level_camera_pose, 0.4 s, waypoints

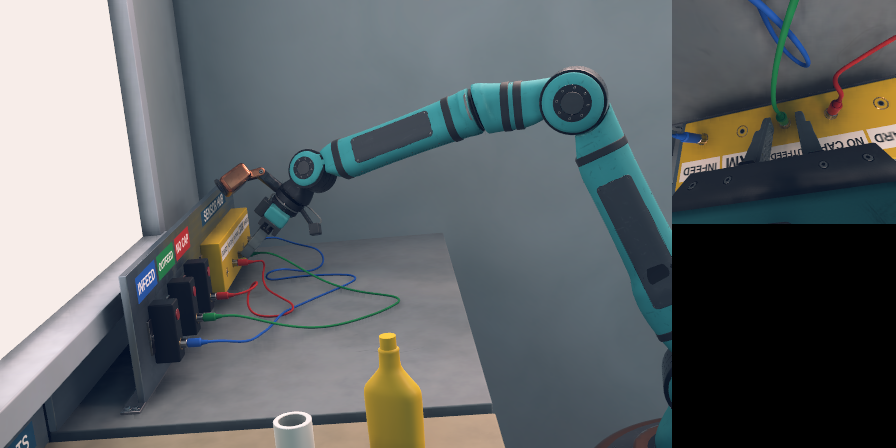R -232 437 1802, -70 71 4, -6 0 -100, 32. Camera 507, -2 22 98, 100 10 0
R442609701430571504494500400032

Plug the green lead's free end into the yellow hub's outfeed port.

R467587699
